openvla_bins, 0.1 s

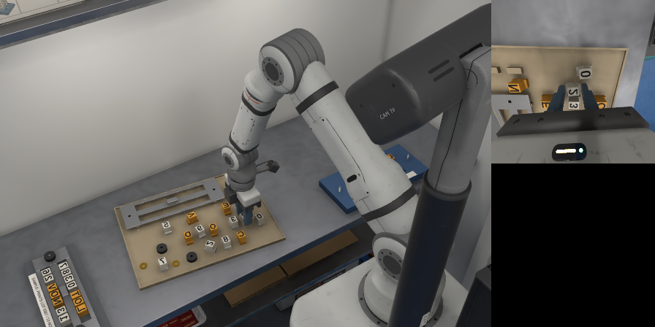R -4 138 1504, 4 73 68, 47 59 -66, 32. Base. Camera 1159, -4 -73 -68

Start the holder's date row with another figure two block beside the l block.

128 128 127 128 128 128 0 128 128 128
